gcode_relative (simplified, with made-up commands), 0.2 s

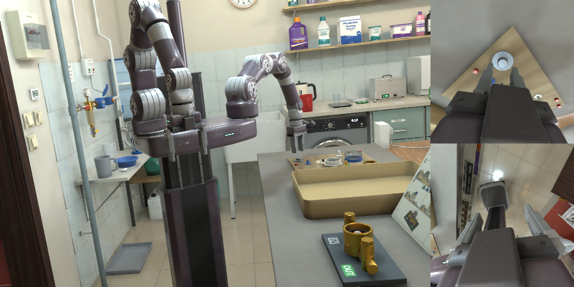R 309 -159 1133, 0 0 -100, 0 -100 0, 94. L -161 607 926, 0 0 -100, -19 98 0, 40. Base. Camera 1420 -593 1394, -89 42 -20, 45 89 -11

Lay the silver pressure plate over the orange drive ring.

T2 G91 G1 X-0.5 Y0.7 Z-14.0
